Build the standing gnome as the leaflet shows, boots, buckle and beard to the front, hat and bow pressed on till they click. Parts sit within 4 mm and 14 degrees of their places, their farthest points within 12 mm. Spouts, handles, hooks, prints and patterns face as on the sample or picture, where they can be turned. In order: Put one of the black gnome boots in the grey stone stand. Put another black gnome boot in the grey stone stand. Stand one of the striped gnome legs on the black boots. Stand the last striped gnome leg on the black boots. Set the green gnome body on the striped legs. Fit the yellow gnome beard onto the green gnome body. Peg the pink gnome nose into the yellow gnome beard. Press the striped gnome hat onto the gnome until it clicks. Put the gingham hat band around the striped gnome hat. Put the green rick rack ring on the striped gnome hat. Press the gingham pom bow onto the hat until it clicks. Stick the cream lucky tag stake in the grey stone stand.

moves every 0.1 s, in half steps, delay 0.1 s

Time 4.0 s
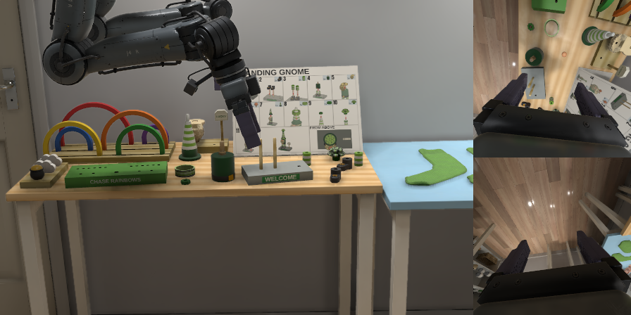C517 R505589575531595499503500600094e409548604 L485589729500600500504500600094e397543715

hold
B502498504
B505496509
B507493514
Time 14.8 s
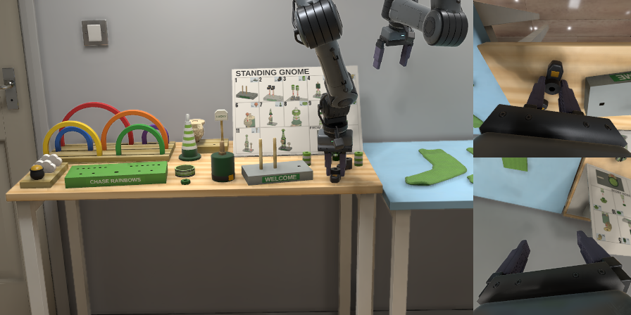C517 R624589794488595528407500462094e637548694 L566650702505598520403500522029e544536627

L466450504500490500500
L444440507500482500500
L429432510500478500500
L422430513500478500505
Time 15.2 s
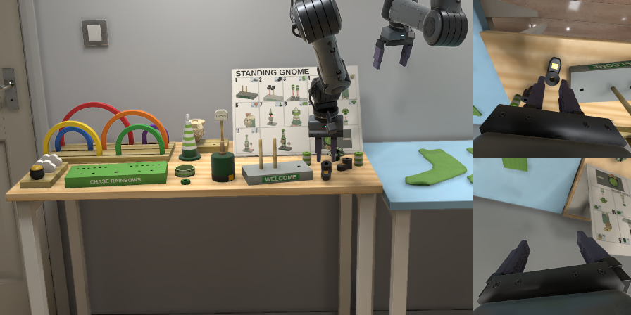C517 R624589794488595528407500462094e637548694 L556637704503598520401501511023e543531621

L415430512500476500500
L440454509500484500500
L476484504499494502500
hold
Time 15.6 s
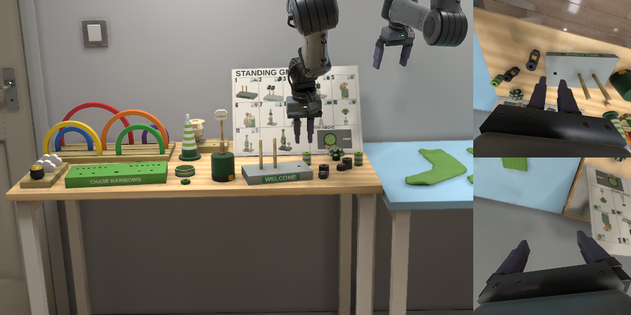C517 R624589794488595528407500462094e637548694 L543627706500598520400500500025e541528617

hold
hold
L502502501501506498527
L506506502501514498500
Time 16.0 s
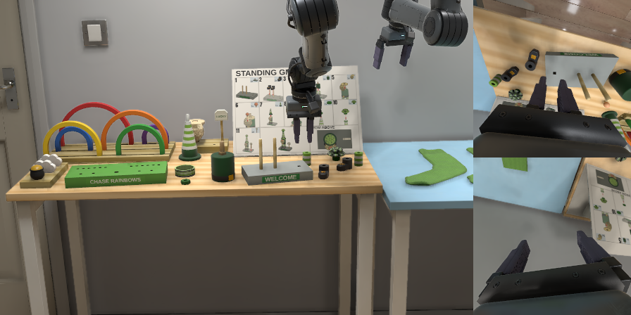C517 R624589794488595528407500462094e637548694 L544627706501598521400501503046e541529617

L510512503504522498500
L515514507505528496500
L515516507505532496500
L517516508505536496500
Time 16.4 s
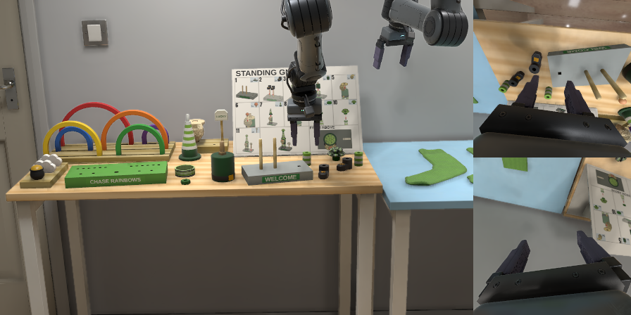C517 R624589794488595528407500462094e637548694 L547630707508597523403502525052e536530617

L518516506505536496500
L516516505505534496500
L516518505505534496500
L515518507505534496500
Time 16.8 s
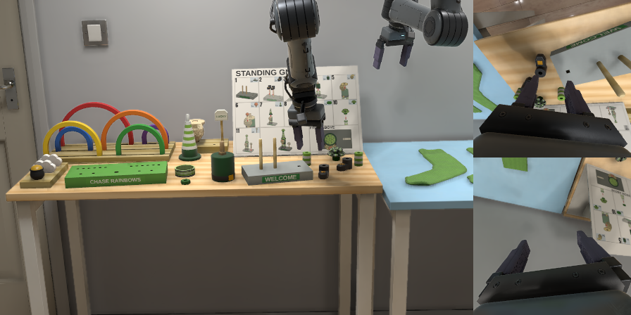C517 R624589794488595528407500462094e637548694 L550634709515596523411503546052e530533620

L515518507505536496500
L516516505505536496500
L516516505505534496500
L516518505504534495500
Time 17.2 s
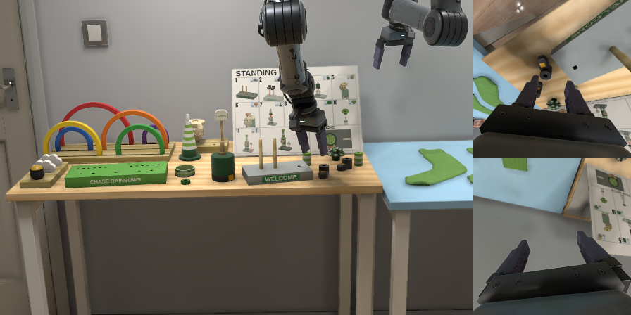C517 R624589794488595528407500462094e637548694 L554637710524595522427502568052e524536624

L516516505505534496500
L515516504505532496500
L513514503504530495500
L509512505502524497500e491512521
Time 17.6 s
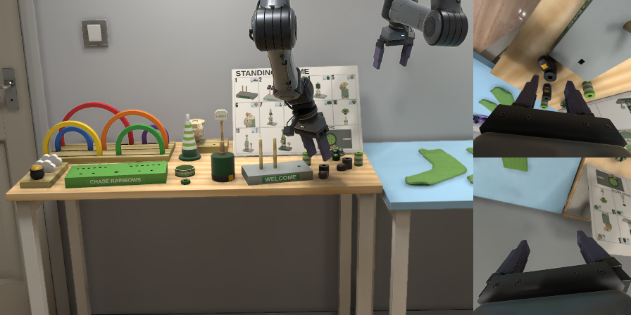C517 R624589794488595528407500462094e637548694 L557641711532593518448502585052e519540629

L508508503503516500500e497508513
L507504501501510498500
hold
L500502500500502500500
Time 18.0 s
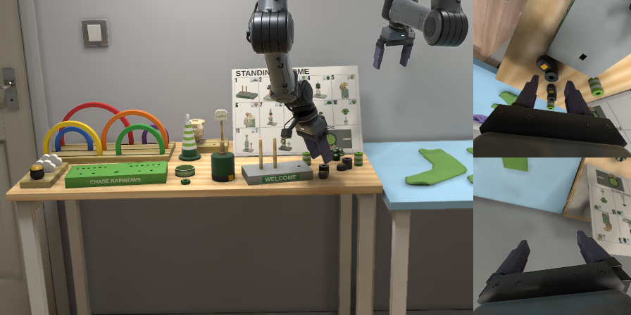C517 R624589794488595528407500462094e637548694 L558642711534593516454501589052e518541631

hold
hold
hold
L507512501
L513526503500502500500
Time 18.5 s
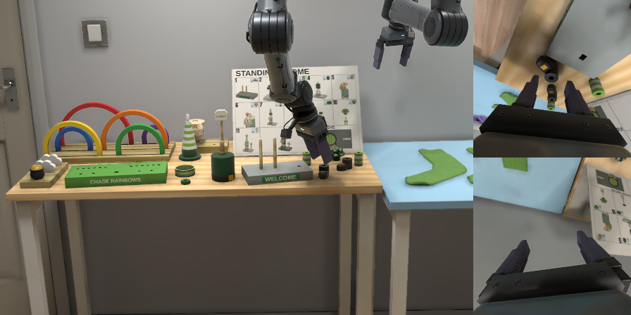C517 R624589794488595528407500462094e637548694 L558643711534593516454501589052e519541632

L515528504
L509522505
hold
L502504501
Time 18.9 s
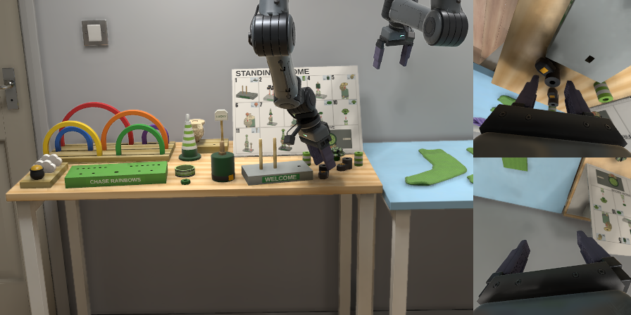C517 R624589794488595528407500462094e637548694 L561648712534593516455501589052e520543635

hold
L500500500500500500471
hold
hold
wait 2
